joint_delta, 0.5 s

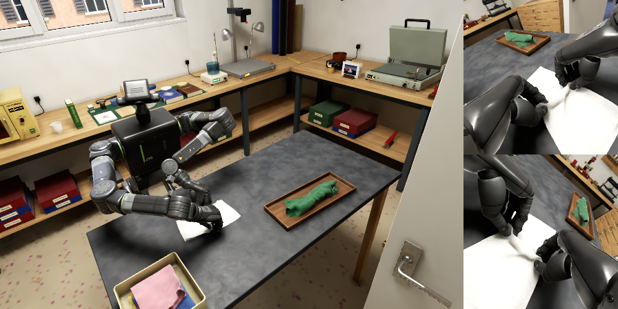R joints 98 16 -83 54 119 -74 -55, 604 -14 15, -7 4 -100, 0 100 4, 0, tips 17 44 122, 22 58 125, 5 57 125, -13 52 122, -27 54 109. L joints 120 7 -110 105 70 -97 161, 515 6 25, 34 -16 -93, -53 -84 -5, 0, tips 17 -44 122, 23 -56 127, 4 -52 125, -13 -47 121, -28 -49 109. Torso joints 179. Base. Camera 1292 -344 823, -70 47 -54, 59 80 -8

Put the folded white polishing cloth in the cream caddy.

R507474509442517448478501t502526486i498481492m500491496r500500500l500500500 L507496508485520489476500t502473486i496523489m501510495r500500500l500500500 B500500500
